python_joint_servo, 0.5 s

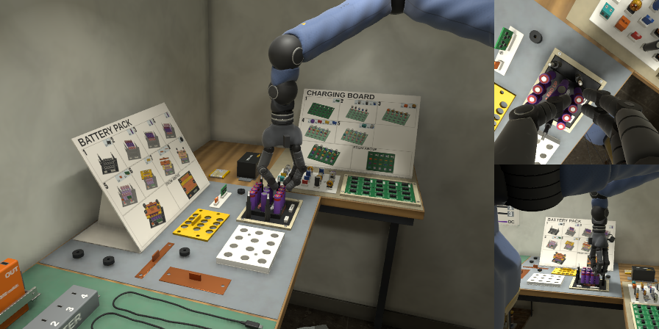R joints 116 54 -129 116 -69 6 -61, 659 -384 883, -3 -2 -100, -88 -48 3, 18, tips 0 -21 177, 15 20 178, -15 19 178. Torso joints 665. Base. Camera 459 615 1320, 27 -90 -35, -96 -30 1
arm.servo_j([2.019, 0.937, -2.256, 2.016, -1.211, 0.109, -1.068])
arm.gripper.move(0.018)
arm.move_thumb(0.000, -0.021, 0.177)
arm.move_index(0.015, 0.020, 0.178)
arm.move_middle(-0.015, 0.019, 0.178)
torso.move(0.665)
base.move(0.000, 0.000, 0.000)

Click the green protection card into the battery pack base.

arm.servo_j([2.056, 0.935, -2.267, 2.025, -1.219, 0.133, -1.063])
arm.gripper.move(0.019)
arm.move_index(0.015, 0.021, 0.178)
torso.move(0.663)
